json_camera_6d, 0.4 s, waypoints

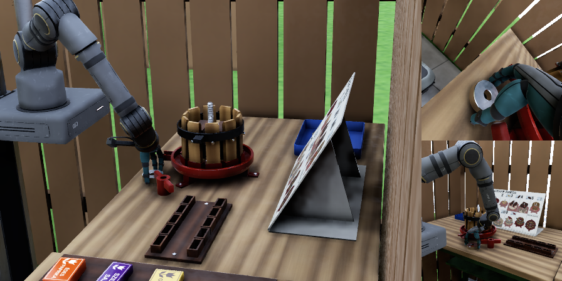R -157 89 1659, 4 93 37, 27 -37 89, 69, tips 13 -1 105, 20 80 106, 5 80 105. Base. Camera 670, -4 -94 -35
{"arm": {"position": [-0.157, 0.089, 1.659], "rotation": [-0.963, -0.060, 0.265, 0.268, -0.367, 0.891], "gripper": 0.069, "thumb": [0.013, -0.001, 0.105], "index": [0.020, 0.080, 0.106], "middle": [0.005, 0.080, 0.105]}, "base": [0.000, 0.000, 0.000]}

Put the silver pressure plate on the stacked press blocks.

{"arm": {"position": [-0.157, 0.089, 1.660], "rotation": [-0.963, -0.060, 0.262, 0.266, -0.361, 0.894], "gripper": 0.055, "thumb": [0.013, 0.006, 0.105], "index": [0.020, 0.074, 0.106], "middle": [0.006, 0.072, 0.106]}, "base": [0.000, 0.000, 0.000]}
